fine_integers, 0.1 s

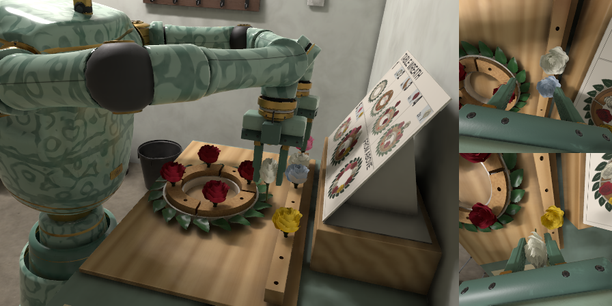R 567 -125 170, 0 -13 -99, 100 0 0, 33. L 578 108 146, -2 -12 -99, 99 -12 0, 70. Base. Camera 647 -760 523, -22 87 -44, 96 26 5
56743,-12486,16972,21524,21590,-1333,3256,57781,10833,14565,22877,20282,-1442,6997,0,0,0

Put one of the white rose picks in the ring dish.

53867,-8596,16008,21532,21588,-1326,2998,60688,13373,13795,21743,21401,-1256,6997,24,6,0
